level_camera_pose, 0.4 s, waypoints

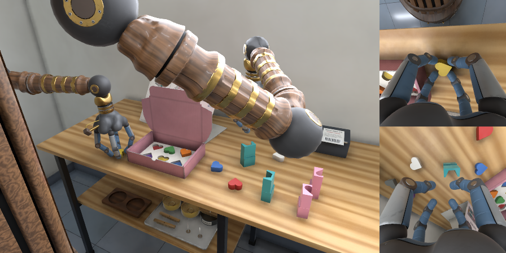R 211 479 904, 0 100 0, -87 0 48, 55, tips 0 -38 179, 37 0 179, 0 37 179, -37 0 179. L -322 599 936, 9 99 -5, -97 8 -24, 41, tips 0 30 178, 31 0 179, 0 -31 179, -30 0 180. Base. Camera 1425, -2 47 88, 100 4 0
R553620476500600500413500548055t500500500i500500500m500500500r500500500 L419650484509599495403508476041t500500500i500500500m500500500r500500500 B500500500

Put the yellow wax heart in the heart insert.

R553620476500600500413500548056t500500499 L420650484509599495403508476033t500495500i498500498m500503500r503500498
